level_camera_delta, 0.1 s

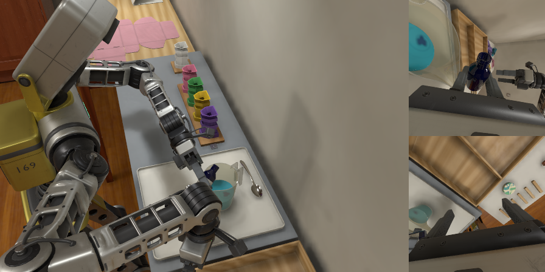R -3 755 387, 0 100 0, -34 0 -94, 110. L 10 786 617, 48 36 -80, -13 -87 -47, 37. Base. Camera 1806, 0 70 72, 100 -1 0

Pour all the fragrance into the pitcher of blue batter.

R500500500 L503500499483491519490 B500500500
